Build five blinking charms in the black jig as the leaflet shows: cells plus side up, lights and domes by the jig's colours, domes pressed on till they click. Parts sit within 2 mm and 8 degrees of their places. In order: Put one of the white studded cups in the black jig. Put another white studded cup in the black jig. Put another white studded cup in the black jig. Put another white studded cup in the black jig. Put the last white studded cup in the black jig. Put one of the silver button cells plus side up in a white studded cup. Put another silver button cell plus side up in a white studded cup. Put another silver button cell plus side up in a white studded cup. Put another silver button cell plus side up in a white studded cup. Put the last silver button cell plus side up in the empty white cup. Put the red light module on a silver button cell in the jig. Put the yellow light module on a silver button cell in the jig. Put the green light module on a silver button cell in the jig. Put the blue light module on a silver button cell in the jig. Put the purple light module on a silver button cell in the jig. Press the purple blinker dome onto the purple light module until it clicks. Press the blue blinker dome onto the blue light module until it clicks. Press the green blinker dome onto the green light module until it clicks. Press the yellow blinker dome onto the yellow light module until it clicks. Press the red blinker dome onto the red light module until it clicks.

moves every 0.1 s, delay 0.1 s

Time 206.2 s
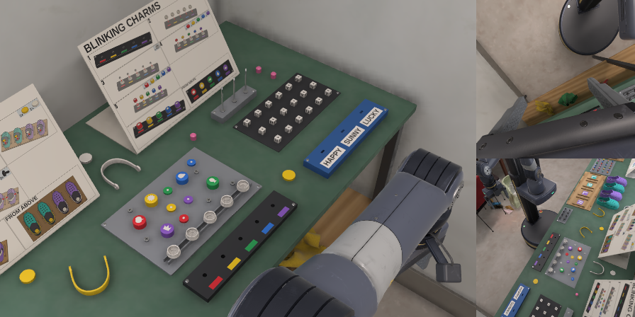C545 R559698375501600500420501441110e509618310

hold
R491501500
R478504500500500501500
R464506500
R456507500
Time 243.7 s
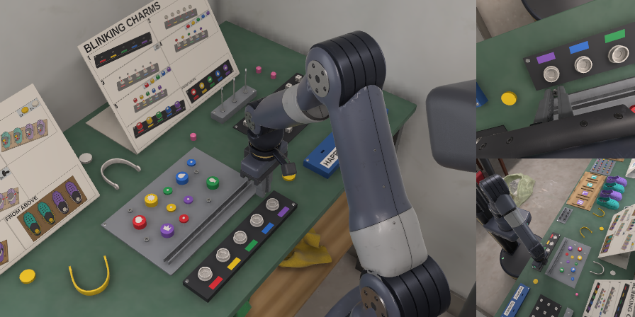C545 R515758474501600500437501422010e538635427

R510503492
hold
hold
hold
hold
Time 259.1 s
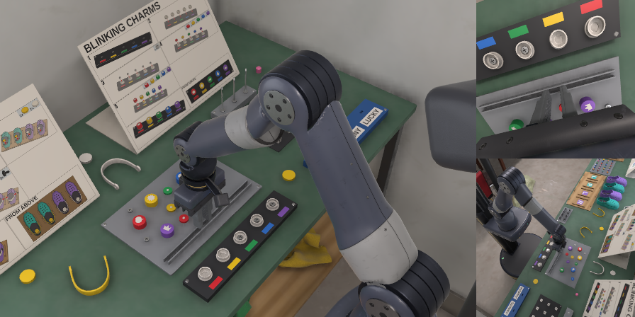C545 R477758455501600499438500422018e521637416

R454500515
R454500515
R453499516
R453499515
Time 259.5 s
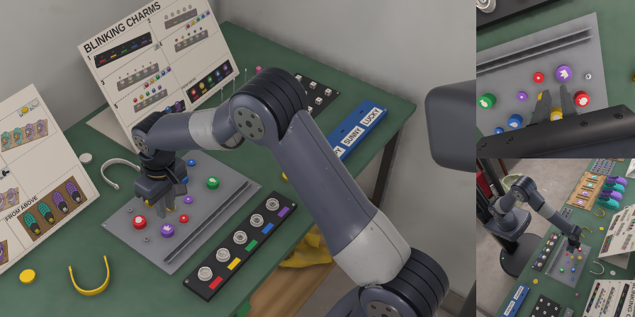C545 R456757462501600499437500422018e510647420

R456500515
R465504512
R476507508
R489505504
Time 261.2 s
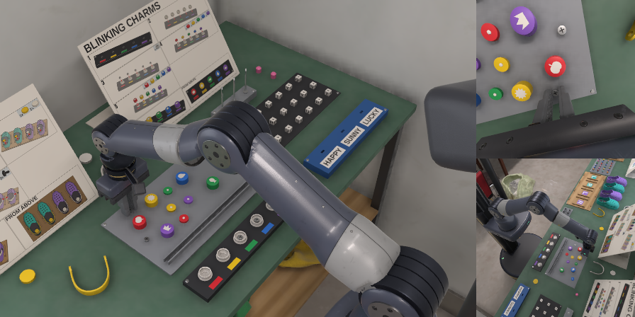C545 R437765469501600499437500422011e497668425

hold
R501499500500500500497
R501499500500500500497
R501499500500500500497
R501499499500500500497
R501497499500500500497
R501489500500500500497
R502481499500500500497
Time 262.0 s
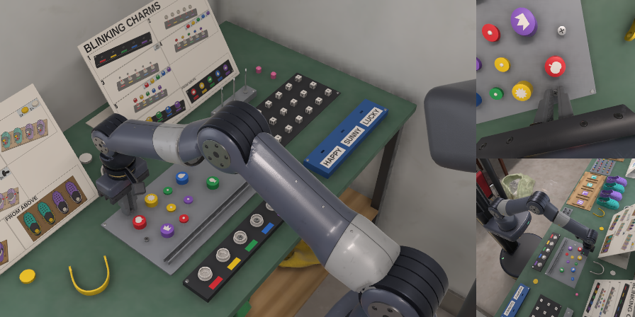C545 R437765468501600499437500422011e497668425

R511480494500500501497
R521485488500500500497
R531492482500500500497
R538497478500500500497
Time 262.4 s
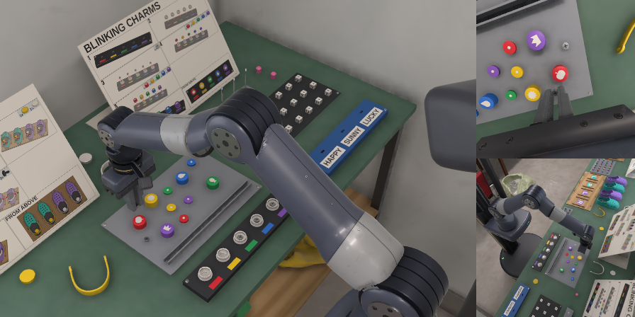C545 R443758465501600499437500422011e501659422

R541498476500501500497
R541499476500500500497
R542499475500500500497
R542499475500500499497
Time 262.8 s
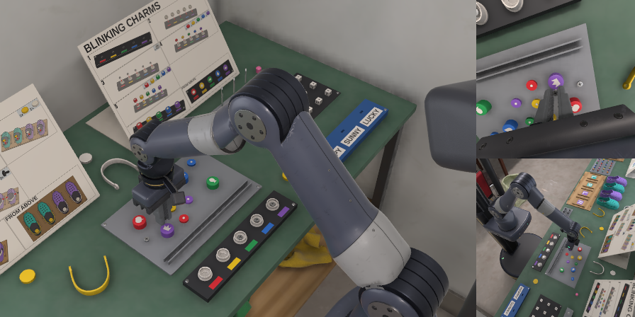C545 R460758454500600500437500422011e510645417

R541499476500500499497
R540500476
R541499476
R540500477499500500497
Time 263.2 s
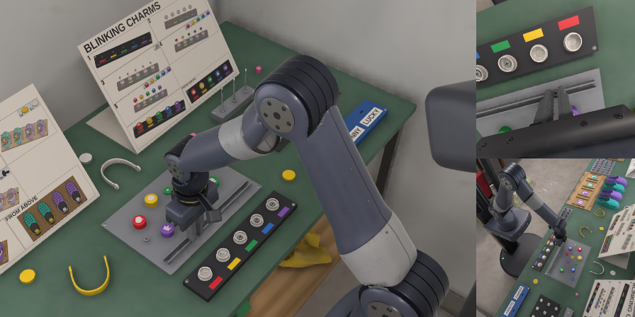C545 R478758443501600500437500422011e519635411

R533502481499500500497
R523504487
R512502493500500499497
R504500498500500500497
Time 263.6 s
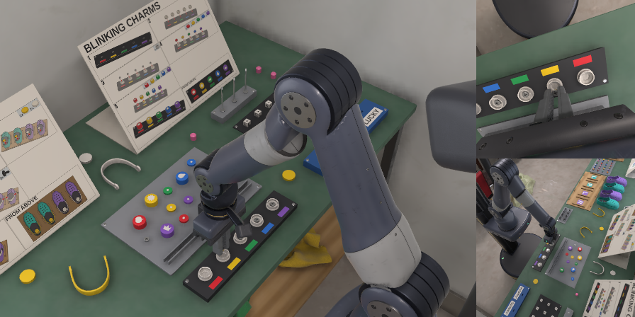C545 R490759436501600499437500422011e526630408

R501500499500500500500
hold
hold
R500503501
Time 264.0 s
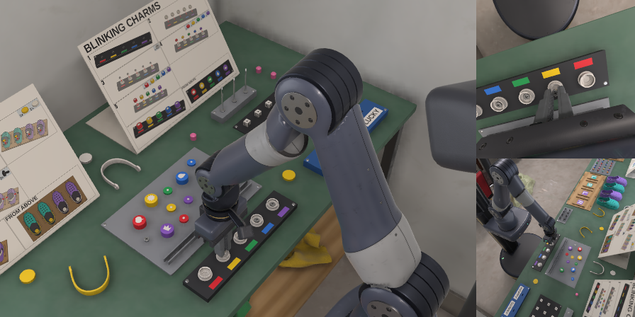C545 R490759436501600499437500422011e526630407

R500505501
R501505500500500500497
R501503500500500500508
hold
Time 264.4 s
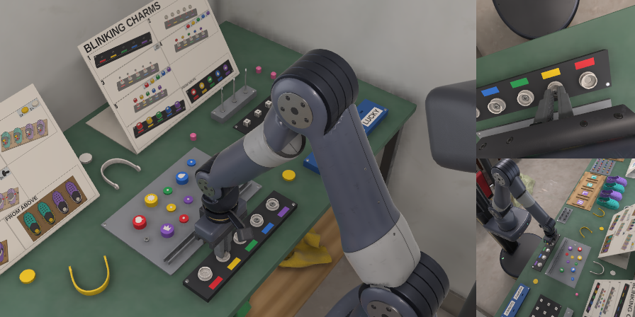C545 R490761436501600499437500422011e525631408

R500500500
hold
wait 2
R501496500
R499493500
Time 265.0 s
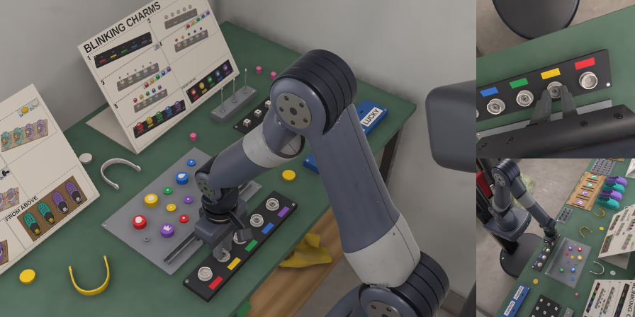C545 R490761436501600499437500422019e525631408

R489491503
R476492507
R464495510
R457498512
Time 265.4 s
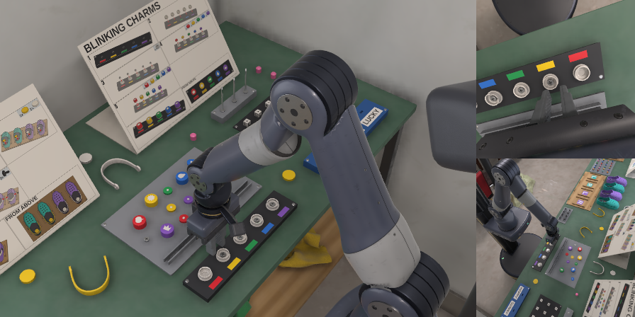C545 R485758437501600499437500422019e524631408

R454500513
R453500513
R453499513
R454500512
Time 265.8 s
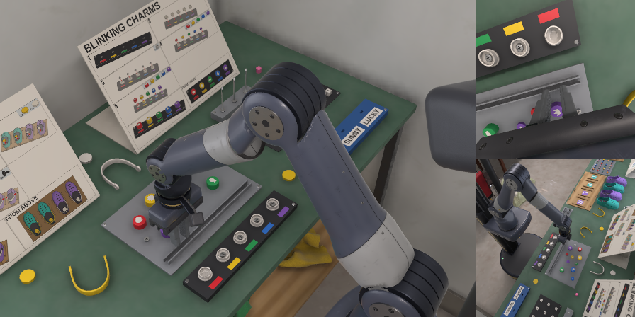C545 R465758443501600499437500422019e514639411

R464504510
R476507507
R489505503
hold
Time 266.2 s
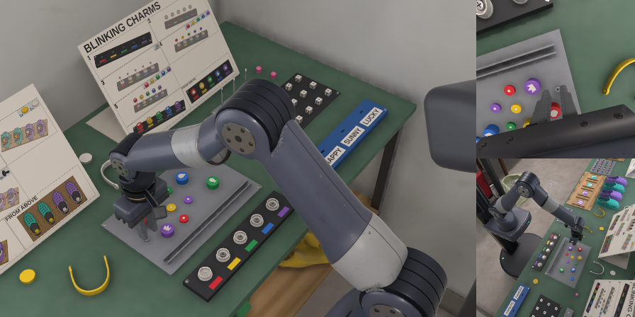C545 R449759448502600499437500422019e505648413

R501499500
hold
R501501500
R502507500
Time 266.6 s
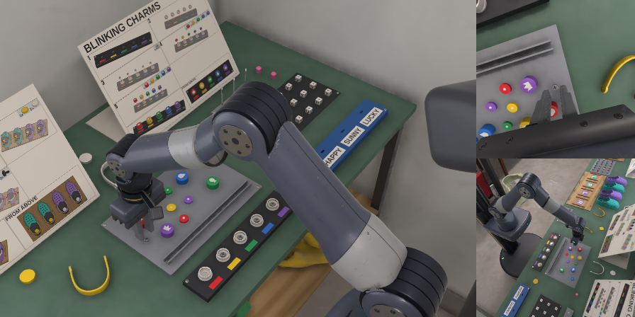C545 R448760448501600499437500422019e504649414

R502513500
R501512500
R501508500
R501504500
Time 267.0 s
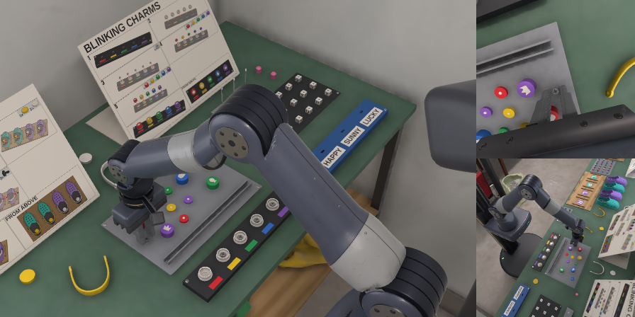C545 R448764448501600499437500422019e503651414

hold
hold
R501499500500500501490
hold
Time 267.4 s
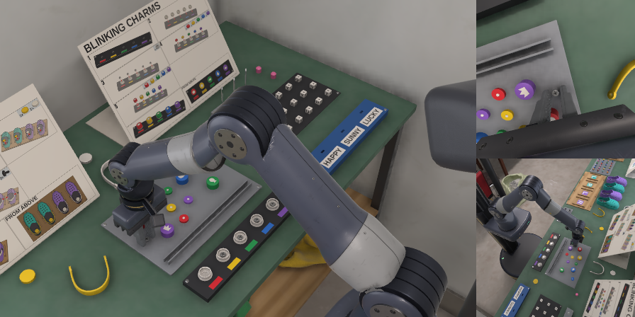C545 R448765448501600499437500422018e502652415

hold
R501499500500500500496
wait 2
R501489500
R503479498
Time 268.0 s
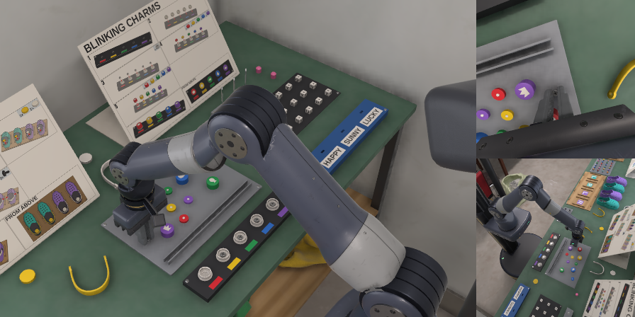C545 R448765448501600499437500422011e502652415

R510480493
R519486487
R529492480
R536497475
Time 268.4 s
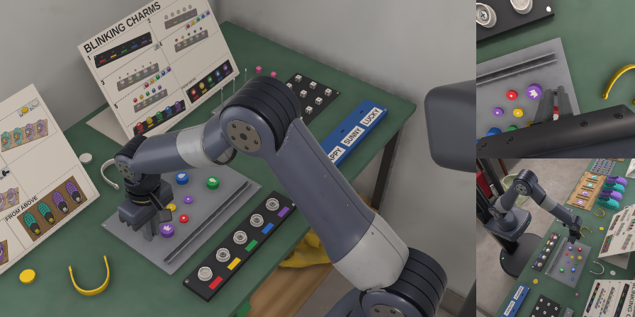C545 R454758444500600499437500422011e507645412

R537499474
R538499474
R539499473
R536500475500500499500
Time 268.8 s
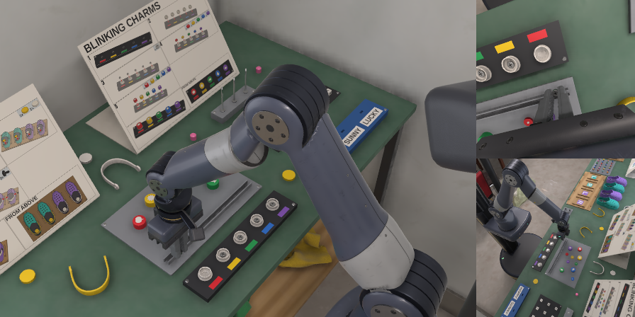C545 R470758432500600499437500422011e516636406

R530502479
R521504486
R511503493
hold
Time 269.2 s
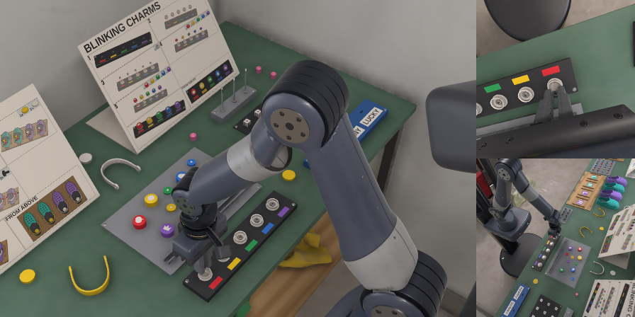C545 R481759424501600500437500422011e521631401

hold
R501500500
hold
R501502500
R501505500
R500505500
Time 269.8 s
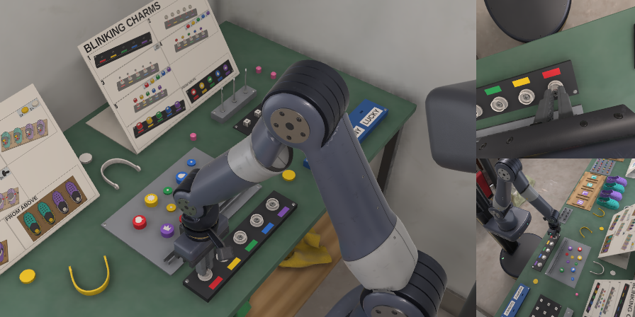C545 R481759424501600499437500422011e521631401

R500504500500500501510
R501502500500500501508
R501500500500500500500
hold
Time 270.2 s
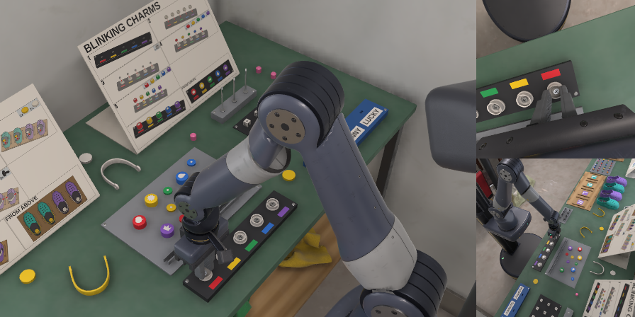C545 R481761424500600499437500422019e520631402

hold
hold
R501496500
R501493502500500500510
R497490511
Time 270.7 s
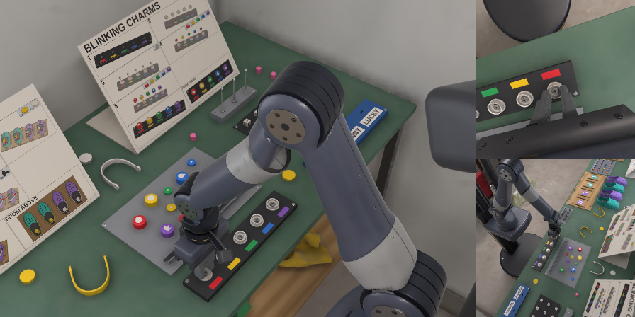C545 R481761424501600499437500422019e520631402

R492490522
R489493533
R487498540
R485500543
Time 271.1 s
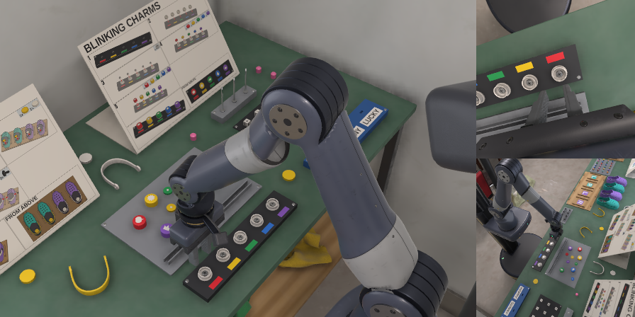C545 R478757433501600499437500422029e521632405

R485500543
R486499542
R487500541
R489505532
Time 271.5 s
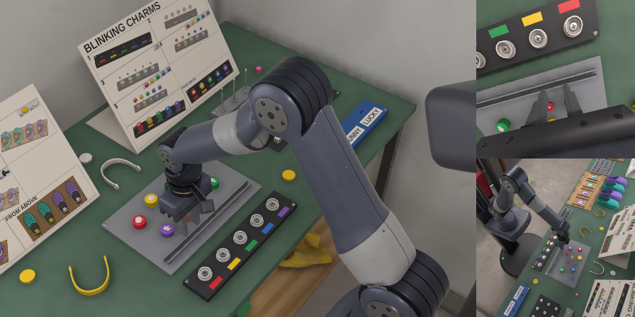C545 R471757452501600499437500422029e517639415

R493509522
R497506510
hold
hold
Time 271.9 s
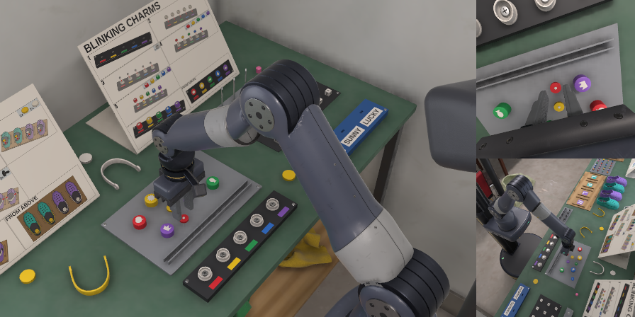C545 R468760462501600499437500422029e514645421

hold
hold
R501507500
R501514500
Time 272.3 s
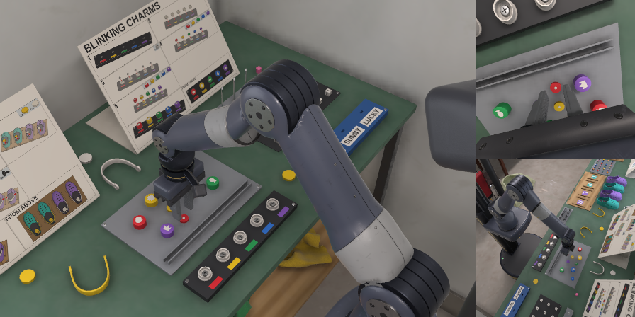C545 R468760462501600500437500422029e514645421

R500514500
R501508499
R501503499
hold
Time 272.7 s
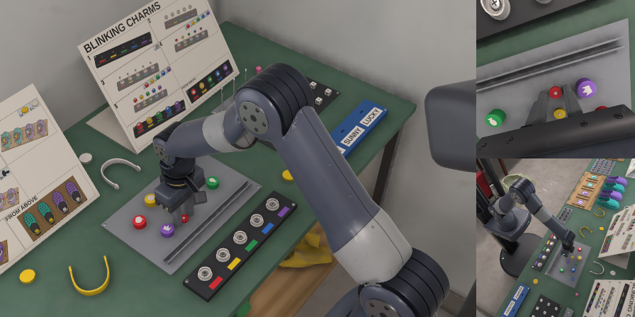C545 R468765462501600499437500422029e513647423

hold
R501499500500500500488
hold
hold
hold
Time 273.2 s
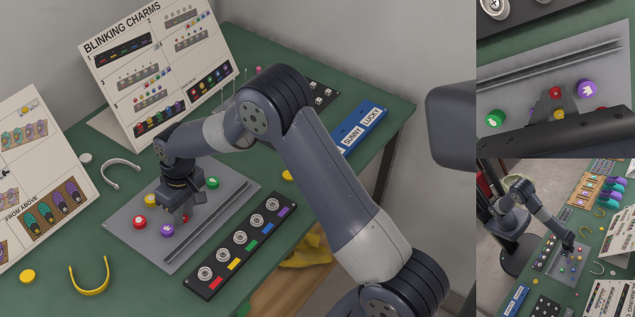C545 R468765462501600499437500422021e512647423

hold
R500500500500500501494
hold
R501500500500500500500
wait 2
R501489499
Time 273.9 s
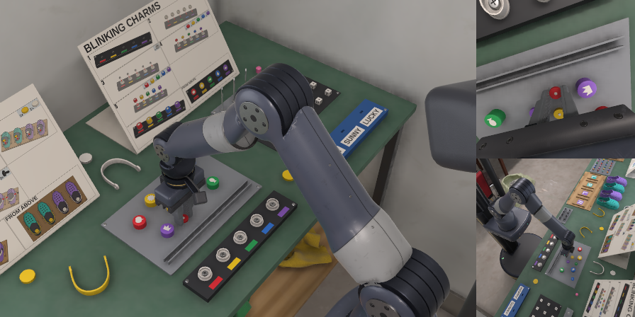C545 R468765462501600499437500422020e513648423

R502479498
R505479490
R508485479
R511491468
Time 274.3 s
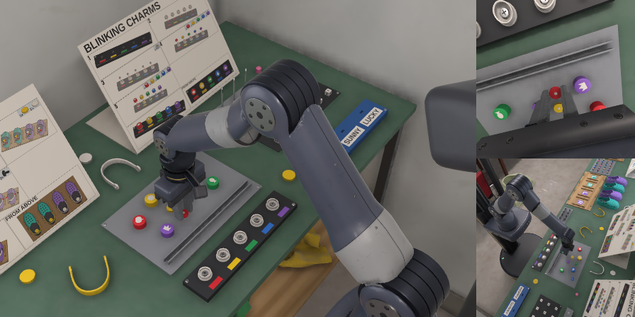C545 R469759461501600499437500422020e515643420

R515496460
R516499457
R516500456
R516500457
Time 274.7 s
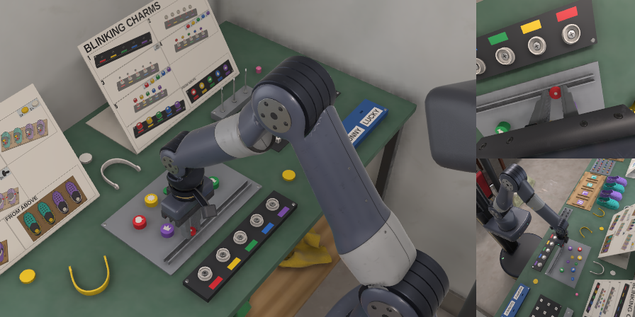C545 R474757444500600500437500422020e519636411

R516500458
R512503467
R508505478
R505504489
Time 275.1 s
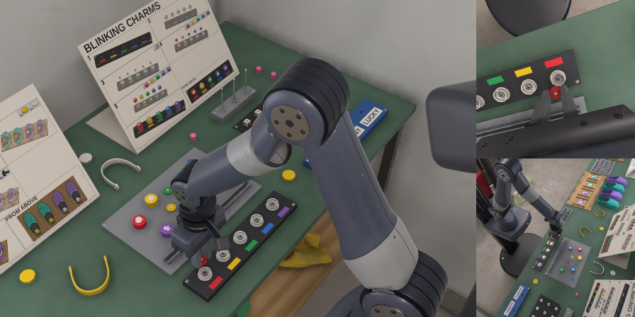C545 R480758427500600500437500422020e522631402

hold
hold
hold
hold
R501502500
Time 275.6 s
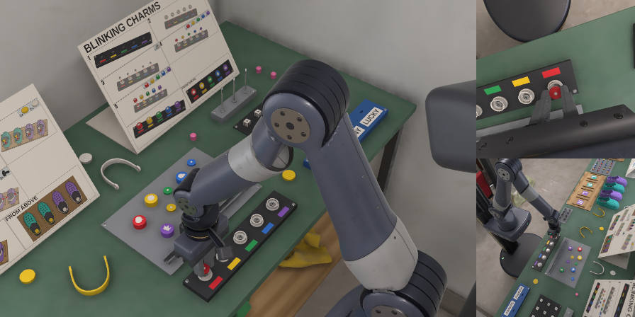C545 R481759424500600499437500422020e521630401

R501505500
R501505500
R501504500500500500510
R501502500500500500508
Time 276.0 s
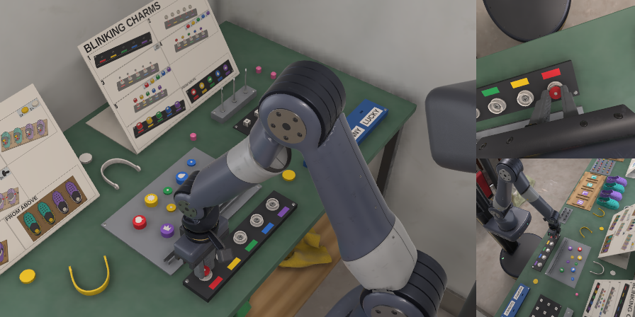C545 R481761424500600499437500422020e520631402

hold
hold
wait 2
R501496500
R500492502
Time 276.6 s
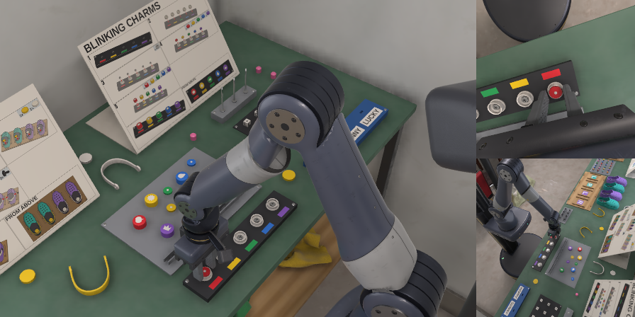C545 R481761424501600499437500422028e520632402

R496490511
R490490521
R486494531
R483498539
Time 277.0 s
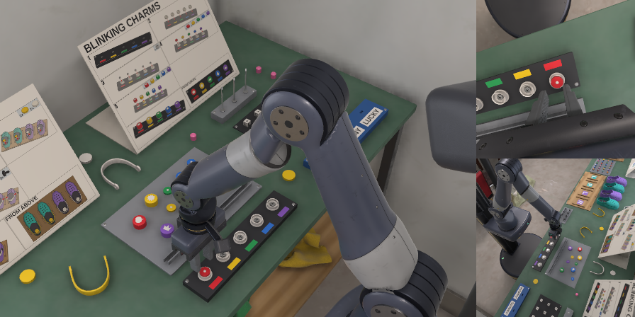C545 R479758429501600499437500422028e521631403

R481500542
R481499541
R482499541
R482500542
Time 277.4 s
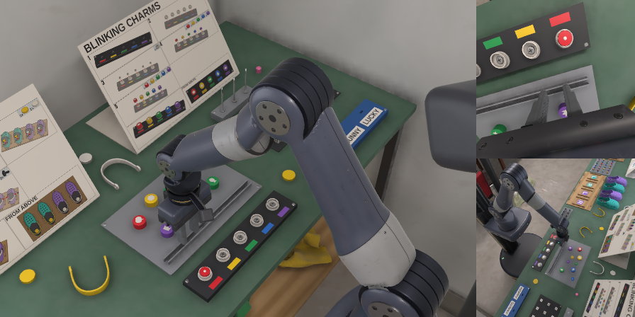C545 R471757446501600499437500422028e517637412

R481500541
R482500539
R487505531
R492509520
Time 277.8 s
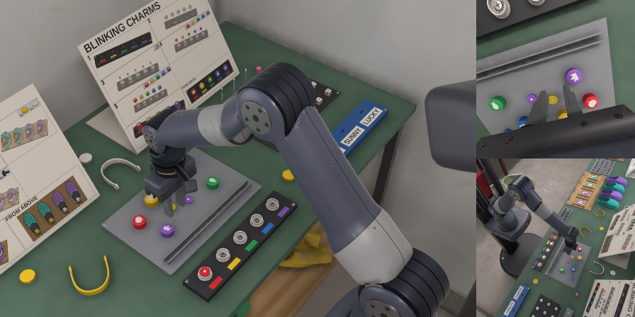C545 R463757464501600499437500422028e513647422

R496506510
hold
hold
hold
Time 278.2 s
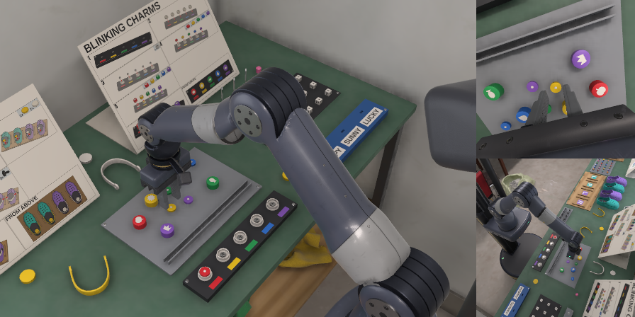C545 R460760470501600499437500422028e511651425

R501507499
R501514499
R501513500
R500508500
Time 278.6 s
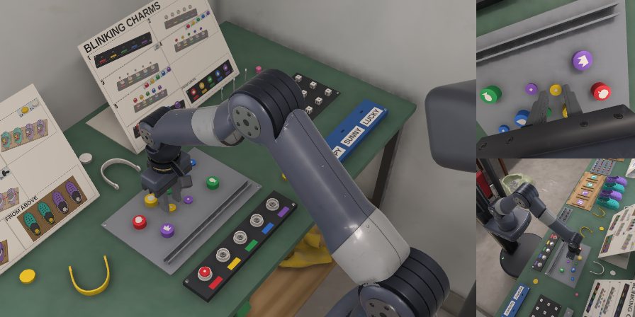C545 R460763470501600499437500422028e510653426

R501504499
R501501499
hold
R501499500500500501488
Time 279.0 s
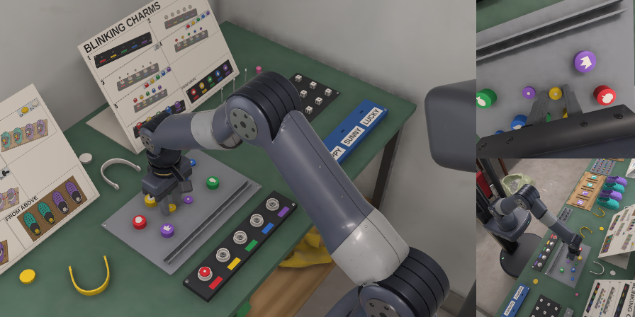C545 R460765470501600499437500422028e509654426

R501499500
hold
hold
hold
R501499500500500500494
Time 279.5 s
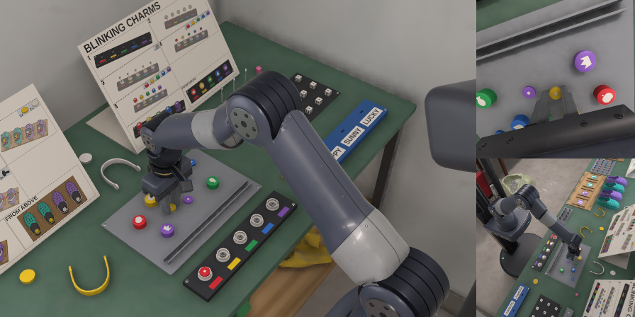C545 R460765470500600499437500422021e509654426

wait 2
R501489499
R502479498
R509478490
R517485481
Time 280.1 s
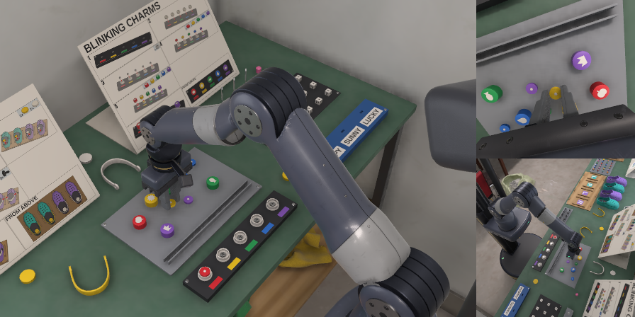C545 R461760469500600499437500422021e511651425

R526491471
R533497464500500499500
R535499461
R535499461
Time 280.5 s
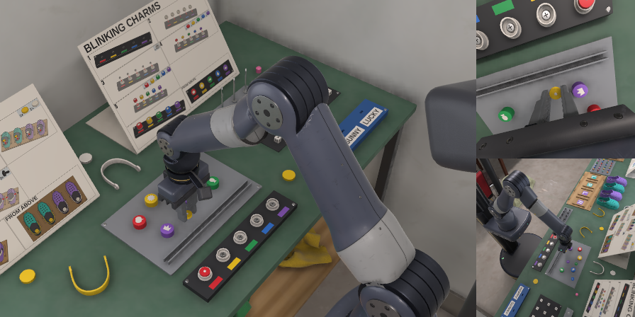C545 R472757456501600500437500422021e517641418

R535499461
R534500463
R527503471
R519505479
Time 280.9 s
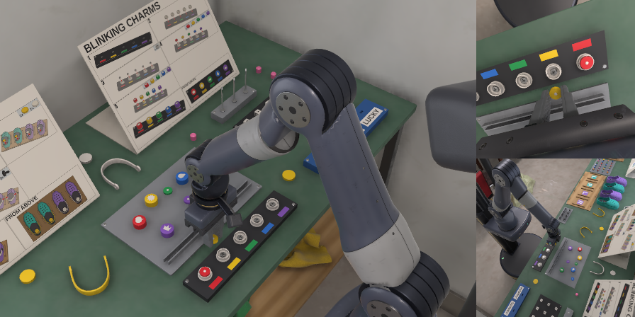C545 R487757440501600500437500422021e525632409

R510504490
R504501497
hold
hold
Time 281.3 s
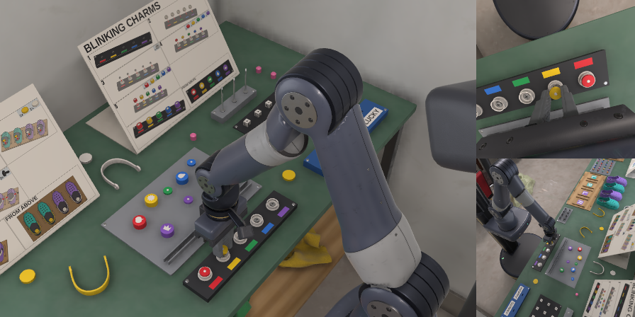C545 R490759436501600499437500422021e526630407

R500503500
R501506500
R501505500
R501503500500500500510
R500502500500500500508
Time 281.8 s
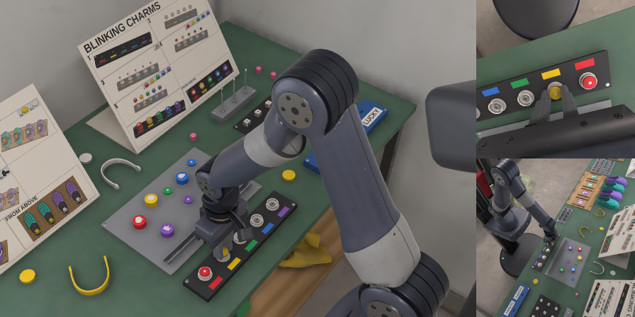C545 R490761436501600499437500422021e525631408

hold
R501499500
hold
hold
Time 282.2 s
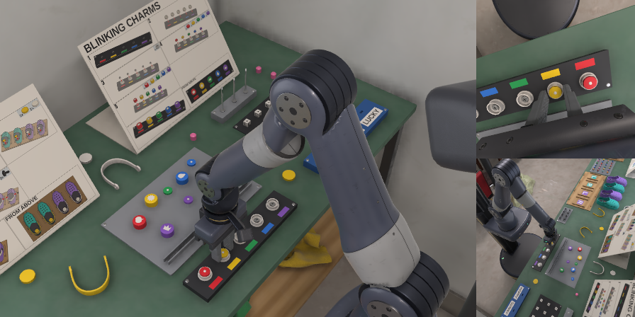C545 R490761436501600499437500422029e525631408

hold
R501496500
R499493502
R493490511
R485490522
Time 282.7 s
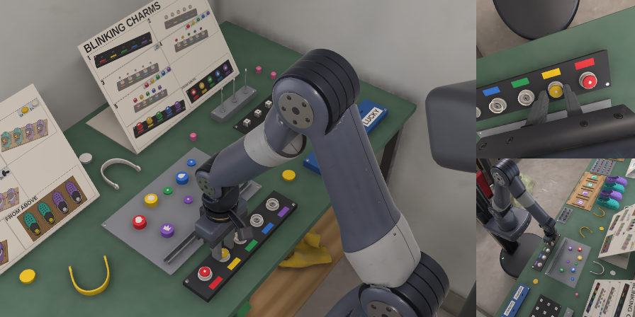C545 R490760436501600499437500422029e526631408

R477494532
R472498539
R471500543
R470499543
